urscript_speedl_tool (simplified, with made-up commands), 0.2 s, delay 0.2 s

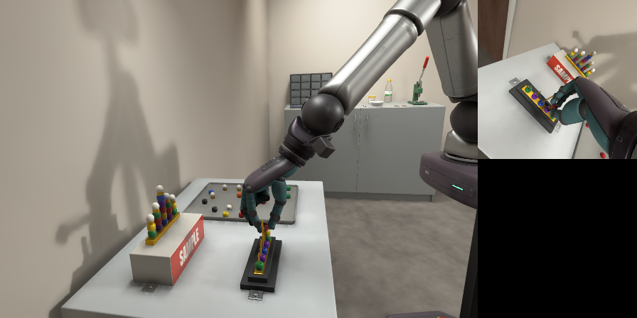R 39 288 573, 0 100 0, -100 0 -5, 6, tips 14 36 125, 24 57 126, 6 58 125, -10 43 56, -22 42 51. Base. Camera 365, -1 26 97, 100 5 0

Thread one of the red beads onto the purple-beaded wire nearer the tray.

speedl(in_tool([0.004, -0.002, 0.022, 0.00, 0.00, 0.00]), a=5)
rq_move(255)
set_thumb([0.000, 0.000, 0.000])
set_index([0.000, 0.000, 0.000])
set_middle([0.000, 0.000, 0.000])
set_ring([0.000, 0.000, 0.000])
set_little([0.000, 0.000, 0.000])
set_base([0.000, 0.000, 0.00])
